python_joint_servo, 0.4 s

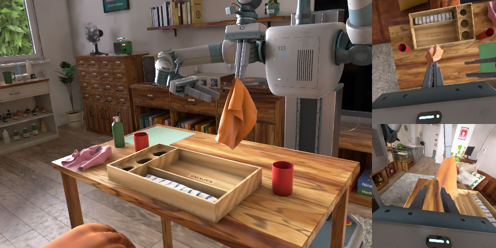R joints 72 77 -82 121 -24 45 -84, 459 -192 219, 0 97 -26, 100 0 0, 45. L joints 147 3 -123 110 127 -54 82, 502 -43 311, 26 0 -97, 0 -100 0, 2. Torso joints 603. Base. Camera 1415 495 460, -73 -63 -28, -64 77 -6
right.servo_j([1.250, 1.342, -1.436, 2.112, -0.412, 0.792, -1.470])
right.gripper.move(0.045)
left.servo_j([2.566, 0.058, -2.150, 1.925, 2.223, -0.949, 1.429])
left.gripper.move(0.002)
torso.move(0.603)
base.move(0.000, 0.000, 0.000)

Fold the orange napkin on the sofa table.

left.gripper.move(0.000)
